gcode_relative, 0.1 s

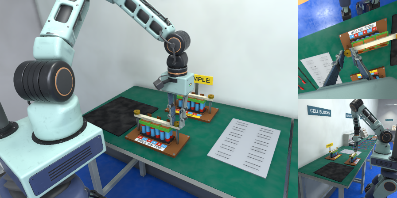R 365 -183 897, 0 0 -100, -2 100 0, 26. Base. Camera -180 -523 1300, 68 59 -44, 63 -78 -6

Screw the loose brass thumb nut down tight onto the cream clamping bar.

G91 G1 X0.0 Y0.0 Z0.0 A0.0 B0.0 C-12.3 S12.6
